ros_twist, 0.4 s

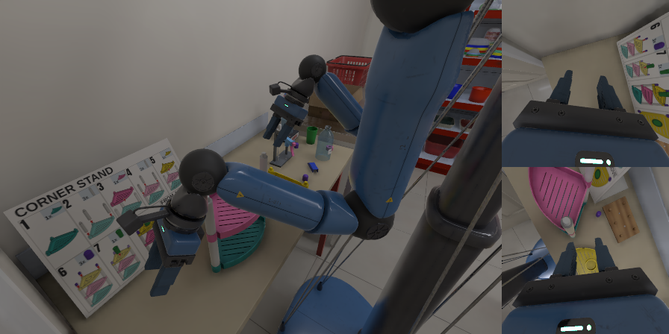R 370 15 1132, 29 39 -87, 94 -29 19, 36. L 345 485 1054, 23 45 -87, 89 -46 0, 48. Base. Camera 55 606 1460, 47 -70 -54, -83 -56 0

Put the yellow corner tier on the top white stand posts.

right_twist: {linear: {x: 0.025, y: -0.126, z: -0.123}, angular: {x: -0.62, y: -0.56, z: 0.96}}
right_gripper: {position: 0.036}
left_twist: {linear: {x: 0.000, y: 0.000, z: 0.000}, angular: {x: 0.00, y: 0.00, z: 0.00}}
left_gripper: {position: 0.048}
cmd_vel: {linear: {x: 0.000, y: 0.000}, angular: {z: 0.000}}
